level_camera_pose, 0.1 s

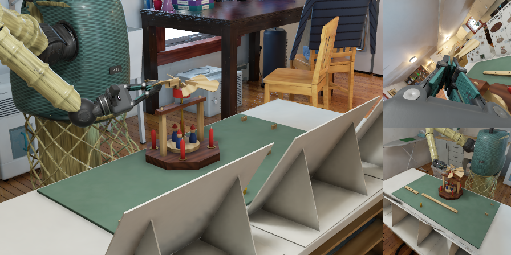R -119 447 1608, 92 -25 30, 35 86 -38, 1. Base. Camera 702, -1 34 94, 100 2 0
R470612652592475530535586462001 B500500500

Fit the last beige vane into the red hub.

R470613652592475530535586462000
